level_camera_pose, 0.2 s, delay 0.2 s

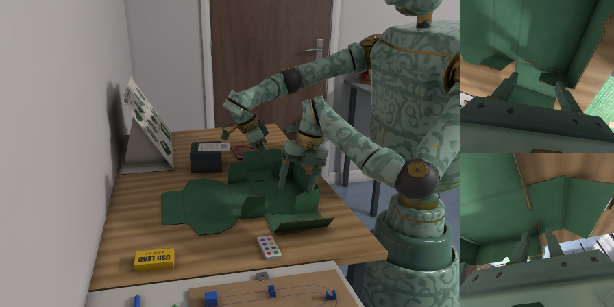R 104 515 1211, 42 90 7, -17 0 99, 32. L 169 502 987, -21 98 -3, 96 22 16, 75. Base. Camera 595, -1 38 93, 100 3 0
R526629553542590507483500599032 L542626497479598497596522516075 B500500500

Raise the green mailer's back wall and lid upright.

R507625550519598503483500599032 L542627497478597497596523516076
